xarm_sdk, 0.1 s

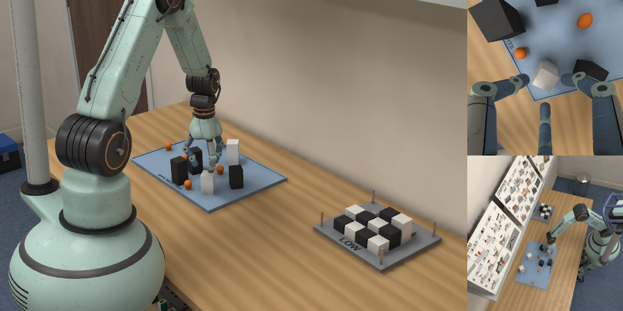R 409 207 103, 0 0 -100, 67 -74 0, 53, tips 0 -34 146, 30 17 146, -30 17 146. Base. Camera -468 -1102 897, 54 72 -44, 79 -61 -3
arm.set_servo_cartesian([408.9, 206.7, 103.1, -179.9, 0.3, 42.2])
arm.set_gripper_position(316)
arm.move_thumb(0.0, -34.2, 146.2)
arm.move_index(30.2, 17.1, 146.2)
arm.move_middle(-29.8, 17.3, 146.0)
base.move(0.0, 0.0, 0.0)

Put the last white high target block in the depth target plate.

arm.set_servo_cartesian([408.9, 206.7, 82.1, -179.9, 0.2, 42.2])
arm.set_gripper_position(318)
arm.move_thumb(0.0, -34.4, 146.2)
arm.move_index(29.8, 16.7, 146.1)
arm.move_middle(-29.7, 16.8, 146.0)
